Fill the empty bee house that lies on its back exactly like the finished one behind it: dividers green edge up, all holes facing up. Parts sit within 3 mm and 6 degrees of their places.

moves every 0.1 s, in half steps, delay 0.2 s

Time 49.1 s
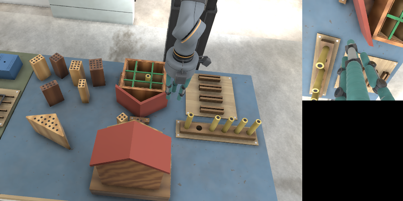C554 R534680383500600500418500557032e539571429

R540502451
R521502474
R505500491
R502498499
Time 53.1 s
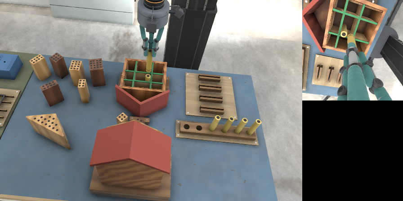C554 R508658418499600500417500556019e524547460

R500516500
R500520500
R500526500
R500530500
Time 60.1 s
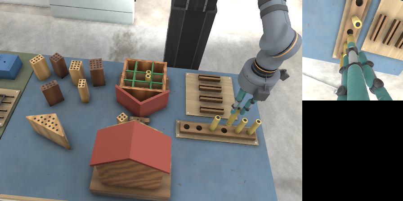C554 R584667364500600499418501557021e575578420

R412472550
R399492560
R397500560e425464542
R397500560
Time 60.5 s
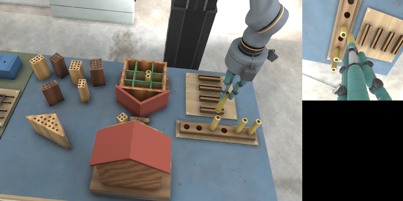C554 R569658373499600499418500557020e566565427

R397500560
R399500560
R399500560
R399498560
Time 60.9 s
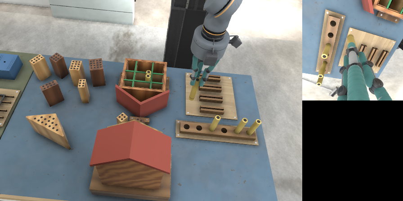C554 R546658386500600499417500556019e550557437

R397498560
R397500560
R397500560
R400500557
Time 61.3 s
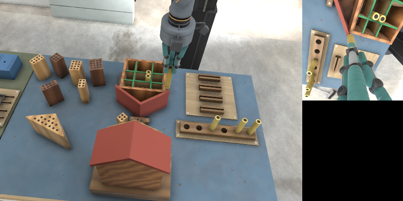C554 R523658399500600499417500556019e535552446

R410506553
R423514545
R451522527
R480526510
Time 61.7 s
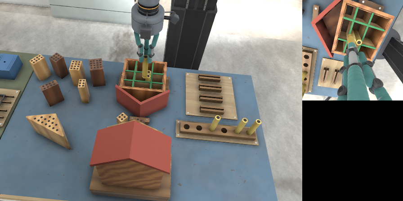C554 R502659411500600500417500556019e522551454

R496518502
hold
R500500500
hold
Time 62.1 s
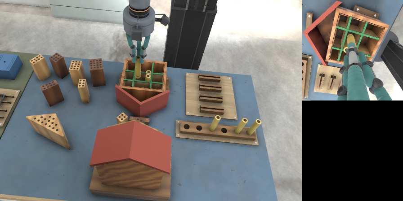C554 R497663413499600500417499556019e518553455

hold
R500504500
R499510503
R499518503
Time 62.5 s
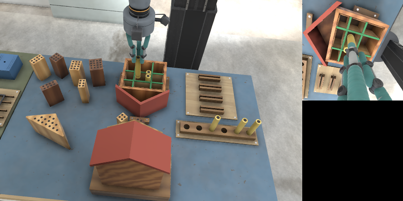C554 R497663413499600500417499556019e518553454

R500526500
R499534498
R499540498
R498546501
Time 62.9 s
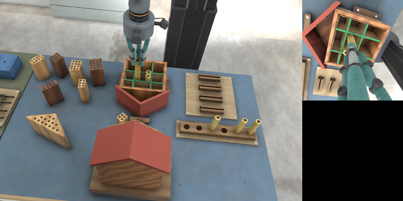C554 R497668413499600500417500556019e517555453

R497548499
R497548499
R497546499
R497540499
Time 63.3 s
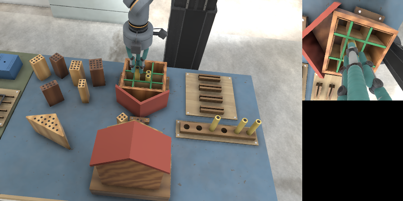C554 R496679413500600500417500556019e514560449

R500530500
R500520500
R500512500500500500510
R500506500500500500508
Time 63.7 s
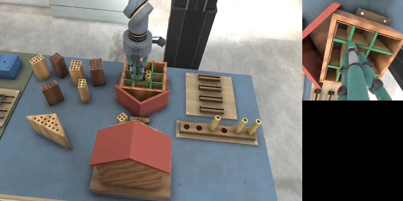C554 R496687413500600500417500556019e513566445

R500502500
hold
R500500500
hold
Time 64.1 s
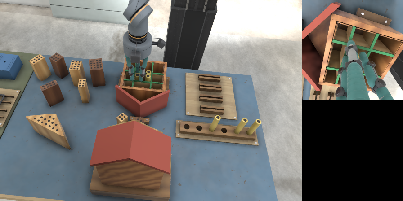C554 R496688413500600500417500556028e512567444

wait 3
R500486500
R500472500
R507462495
R519460488
R545476473
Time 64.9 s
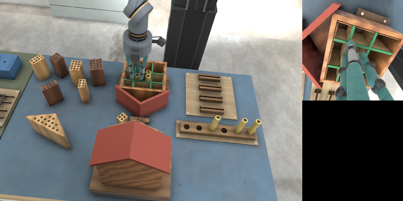C554 R496685413499600500417500556028e513565446

R572494455500500500504
R586500442e555510466
R594502439
R594502439
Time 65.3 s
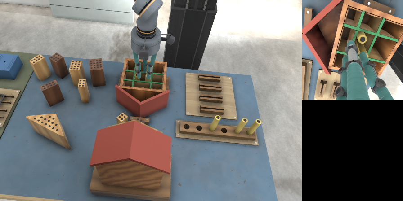C554 R506679407500600499417500556028e520562444

R596502438
R595502436
R595502436
R593502437
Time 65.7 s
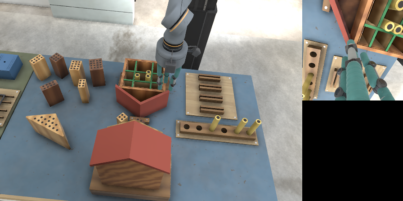C554 R527680394499600500418499557032e535565435

R594502439
R596502438
R594502439
R590502441
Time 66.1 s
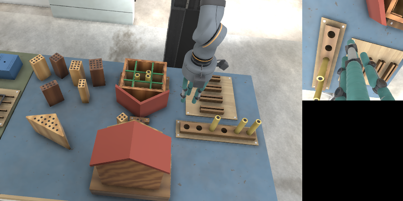C554 R548680380499600500418500557032e550570427

R580502447
R555502462
R528500479
R511498491
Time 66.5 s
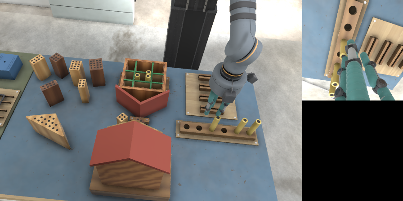C554 R568680368499600500418499557032e564579420

hold
hold
hold
R500508500
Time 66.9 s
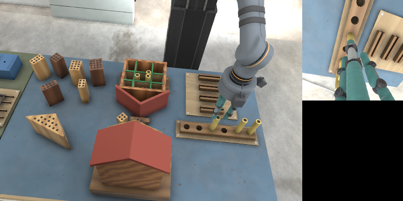C554 R572680365499600500418500557032e567581418

R497516499
R499526498
R500530500
R500528500
